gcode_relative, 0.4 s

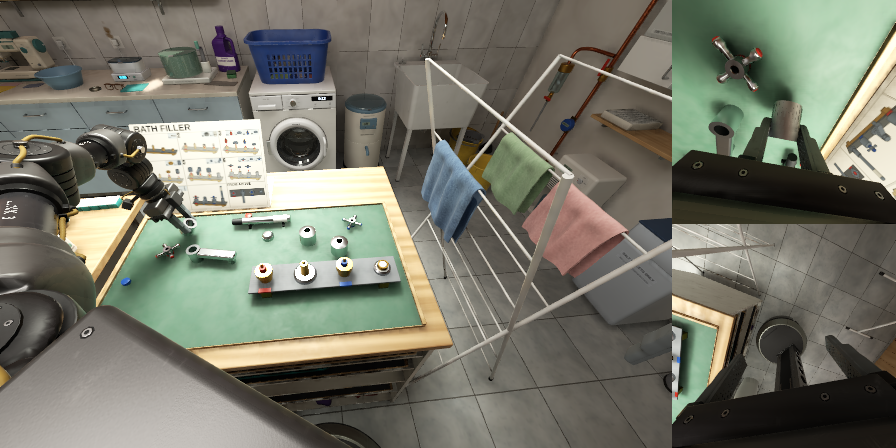R 340 -299 326, 0 0 -100, -42 -91 0, 110. L 441 685 68, 14 -28 -95, 90 43 0, 36. Base. Camera 123 34 652, 63 29 -72, 42 -91 0

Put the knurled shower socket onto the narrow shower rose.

T2 G91 G1 X-2.1 Y-4.2 Z0.2 A-13.9 B-6.4 C6.0 S0.5
